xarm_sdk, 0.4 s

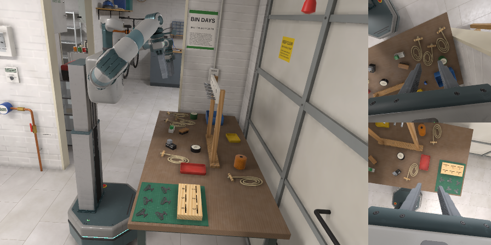R 435 -344 610, 25 0 -97, 0 -100 0, 48. L 445 534 425, 18 1 -98, 25 97 6, 48. Base. Camera 504 -1640 899, 3 92 -39, 100 -1 8
right.set_servo_cartesian([434.5, -343.7, 610.1, -179.8, -14.3, -0.1])
right.set_gripper_position(320)
left.set_servo_cartesian([445.5, 534.5, 424.6, 176.6, 10.0, 164.8])
left.set_gripper_position(319)
base.move(0.0, 0.0, 0.0)

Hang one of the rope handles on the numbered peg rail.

right.set_servo_cartesian([434.5, -343.7, 609.9, -179.8, -14.3, -0.1])
left.set_servo_cartesian([443.8, 538.5, 344.9, 177.1, 8.1, 154.5])
base.move(0.0, 0.1, 0.0)
